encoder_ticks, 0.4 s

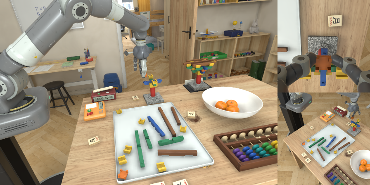R joints 17 47 45 77 -55 80 -67, 700 116 202, 1 3 -100, 28 96 3, 24, tips 0 -25 175, 30 98 175, 0 22 178, -30 98 176. Torso joints 713. Base. Camera 276 -743 552, 37 81 -45, 89 -44 -7
2245,2588,2557,2925,1424,2959,1282,24,0,-25,175,30,98,175,0,22,178,-30,98,176,713,0,0,2048

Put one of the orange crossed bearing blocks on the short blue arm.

2241,2599,2554,2926,1422,2939,1292,9,0,-8,169,30,98,176,0,-4,167,-30,98,176,713,0,0,2048
